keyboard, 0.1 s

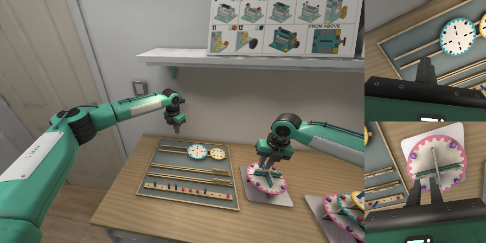R 343 475 385, 0 100 5, 97 1 -24, 18. L -29 469 611, 12 99 7, 74 -4 -67, 0. Base. Camera 615, 0 55 83, 100 0 0

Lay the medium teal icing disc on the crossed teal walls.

R> a24 r1 w16 i2 e4 x14 L> d18 f15 w8 i2 e2 l3
